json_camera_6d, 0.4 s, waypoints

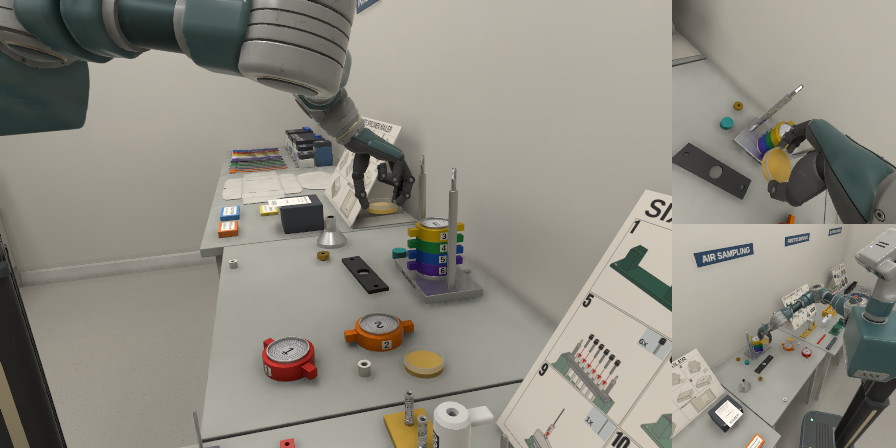R 84 -45 814, 8 97 24, 96 -14 25, 48, tips 15 15 124, 24 78 125, 6 79 125, -10 41 57, -21 40 52. Base. Camera 388, -5 -95 -31
{"arm": {"position": [0.084, -0.045, 0.814], "rotation": [-0.277, -0.213, 0.937, 0.958, -0.141, 0.251], "gripper": 0.048, "thumb": [0.015, 0.015, 0.124], "index": [0.024, 0.078, 0.125], "middle": [0.006, 0.079, 0.125], "ring": [-0.010, 0.041, 0.057], "little": [-0.021, 0.040, 0.052]}, "base": [0.000, 0.000, 0.000]}

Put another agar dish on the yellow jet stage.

{"arm": {"position": [0.144, -0.047, 0.817], "rotation": [-0.193, -0.224, 0.955, 0.979, -0.112, 0.172], "gripper": 0.033, "thumb": [0.015, 0.028, 0.122], "index": [0.023, 0.071, 0.124], "middle": [0.006, 0.073, 0.124], "ring": [-0.010, 0.044, 0.056], "little": [-0.021, 0.041, 0.051]}, "base": [0.000, 0.000, 0.000]}
